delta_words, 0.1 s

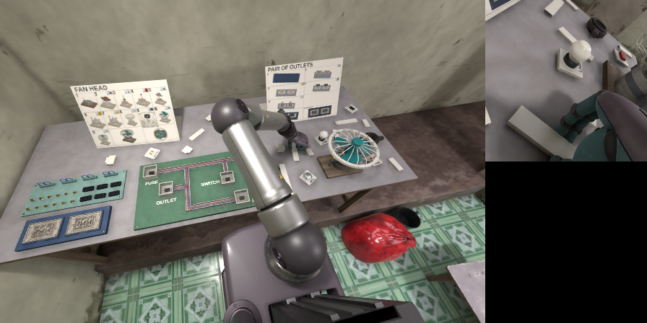R 271 773 594, 0 100 0, 100 0 9, 21, tips 14 24 125, 23 61 125, 6 60 125, -10 41 57, -21 41 52. Base. Camera 1608, 0 84 55, 100 0 0

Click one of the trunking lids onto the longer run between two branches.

R left 17 up 25 near 3 ccw 3 close 15t501518496i499493498m500491496r499501499l500501499
